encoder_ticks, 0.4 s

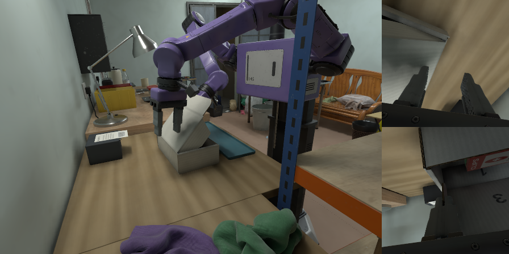R joints 131 9 46 124 -106 -79 157, 511 -51 119, 82 -7 -57, 11 99 3, 2. L joints 125 4 31 65 -10 -70 -36, 637 102 135, 12 -7 -99, 99 12 11, 54. Torso joints 727. Base. Camera 850 636 340, -45 -83 -33, -86 50 -6
3537,2148,2570,3456,842,1154,3835,2,3465,2096,2397,2787,1936,1251,1633,54,727,0,0,2048

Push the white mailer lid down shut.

3545,2129,2569,3484,835,1114,3900,15,3378,2023,2419,2679,1942,1167,1574,54,727,0,0,2048
